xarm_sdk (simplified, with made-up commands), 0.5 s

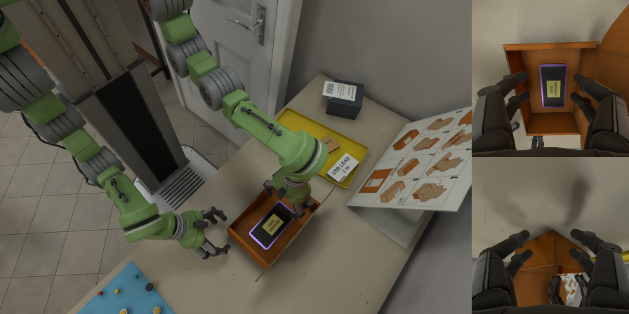R 519 -98 849, 37 46 -81, -77 63 0, 64, tips 19 -40 147, 18 40 146, -18 40 147, -18 -40 146. L 602 88 896, 0 -1 -100, 100 -7 0, 72, tips 19 44 147, 18 -44 147, -18 -43 147, -18 43 147. Base. Camera 688 -170 1578, -36 34 -87, 73 68 -4
right.set_servo_cartesian([519.0, -98.3, 849.1, 179.7, 35.9, -129.5])
right.set_gripper_position(430)
right.move_thumb(18.6, -40.0, 146.7)
right.move_index(18.4, 39.8, 146.1)
right.move_middle(-18.4, 40.1, 146.5)
right.move_ring(-18.4, -39.9, 146.2)
left.set_servo_cartesian([602.3, 88.5, 896.5, 179.9, 0.3, 86.1])
left.set_gripper_position(488)
left.move_thumb(18.5, 44.1, 146.6)
left.move_index(18.4, -44.3, 146.9)
left.move_middle(-18.4, -43.5, 146.5)
left.move_ring(-18.4, 43.4, 146.5)
base.move(0.0, 0.0, 0.0)

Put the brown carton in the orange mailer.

right.set_servo_cartesian([519.0, -97.7, 849.2, 179.8, 35.8, -129.4])
right.set_gripper_position(432)
right.move_thumb(18.6, -40.8, 146.6)
right.move_index(18.4, 39.5, 146.3)
right.move_middle(-18.4, 39.9, 146.5)
right.move_ring(-18.4, -39.5, 146.4)
left.set_servo_cartesian([588.0, 205.9, 889.0, 180.0, 0.0, 80.0])
left.set_gripper_position(460)
left.move_thumb(18.5, 42.7, 146.2)
left.move_index(18.4, -42.9, 146.6)
left.move_middle(-18.4, -42.6, 146.1)
left.move_ring(-18.4, 42.9, 146.2)
